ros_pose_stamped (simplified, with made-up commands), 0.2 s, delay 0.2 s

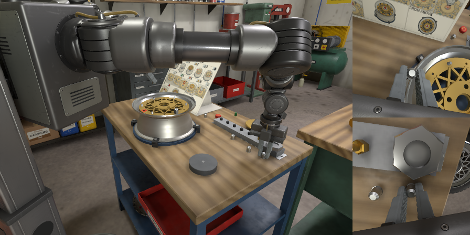R 429 -609 18, 0 0 -100, -16 -99 0, 16. L 555 -51 198, 52 -25 -82, -45 -89 0, 16. Base. Camera -295 -621 477, 80 42 -43, 46 -89 -1
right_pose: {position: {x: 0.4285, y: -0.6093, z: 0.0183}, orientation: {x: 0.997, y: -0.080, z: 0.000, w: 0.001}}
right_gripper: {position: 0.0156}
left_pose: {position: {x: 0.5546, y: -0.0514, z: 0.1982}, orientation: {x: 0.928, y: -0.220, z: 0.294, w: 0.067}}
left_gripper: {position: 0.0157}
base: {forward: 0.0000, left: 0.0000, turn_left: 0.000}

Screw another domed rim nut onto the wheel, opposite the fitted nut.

right_pose: {position: {x: 0.4286, y: -0.6093, z: 0.0184}, orientation: {x: 0.997, y: -0.080, z: 0.000, w: 0.002}}
right_gripper: {position: 0.0000}
left_pose: {position: {x: 0.5076, y: -0.0773, z: 0.1673}, orientation: {x: 0.927, y: -0.227, z: 0.292, w: 0.071}}
left_gripper: {position: 0.0000}
base: {forward: 0.0001, left: 0.0000, turn_left: 0.000}
